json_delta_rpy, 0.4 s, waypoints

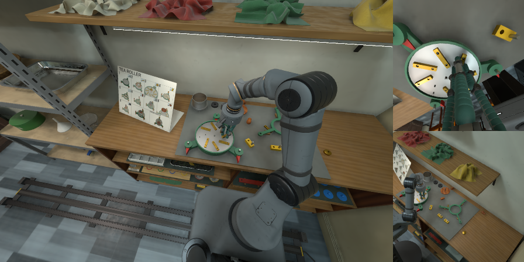R 466 95 57, 0 -1 -100, 10 -99 1, 19. Base. Camera 12 182 675, 58 11 -81, 18 -98 0

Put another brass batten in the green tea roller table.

{"arm": {"position": {"x": 0.0, "y": 0.0, "z": -0.1}, "grip": 0.27}, "base": {"forward": 0.0, "left": 0.1, "turn_left": 0.0}}
